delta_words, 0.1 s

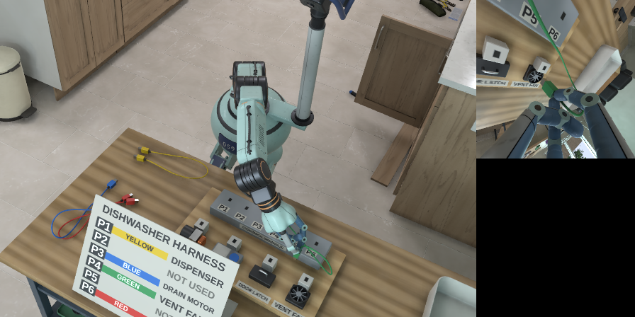R 260 1157 782, 56 77 -31, 67 -64 -37, 13, tips 0 28 101, 8 2 143, -7 1 142. Base. Camera 1333, 6 72 69, 100 -9 0

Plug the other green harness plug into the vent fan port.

R right 33 down 25 near 20 tipnear 1 ccw 1 tipright 5 close 13t500500500i490499495m509500496 B500500500
